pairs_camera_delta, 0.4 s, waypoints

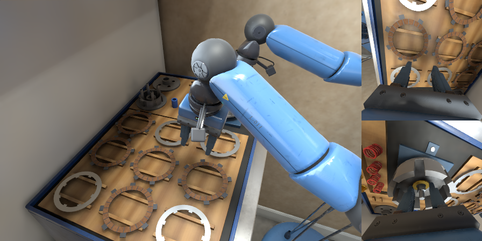R 139 -70 730, -30 75 59, 12 64 -76, 38. L 39 55 547, -7 69 72, -92 -33 22, 52. Base. Camera 476, -6 -77 -64

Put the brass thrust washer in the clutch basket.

R: position x=+0 y=+1 z=+1 rotation rx=+0.1 ry=+0.0 rz=+0.1 grip=+12 | L: position x=-1 y=+0 z=+0 | base forward=+0 left=+0 turn_left=+0.0
